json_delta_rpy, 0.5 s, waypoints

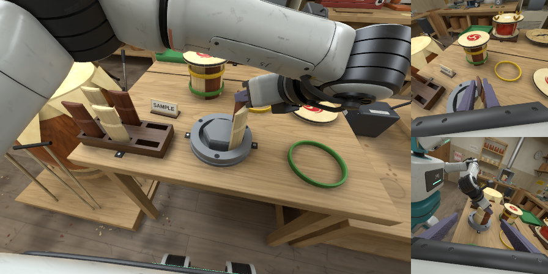R 381 -291 277, 17 92 -36, 98 -12 16, 128. L 506 -59 160, 70 31 -64, 41 -91 1, 23. Base. Head 6 49. Camera 147 8 403, 65 6 -76, 10 -100 0

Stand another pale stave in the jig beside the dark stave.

{"right": {"position": {"x": -0.1, "y": -0.3, "z": 0.0}}, "left": {"position": {"x": 10.5, "y": 34.4, "z": 36.5}, "rotation": {"roll": 0.0, "pitch": 0.5, "yaw": -0.1}, "grip": 0.20}, "base": {"forward": 0.0, "left": 0.1, "turn_left": 0.0}}
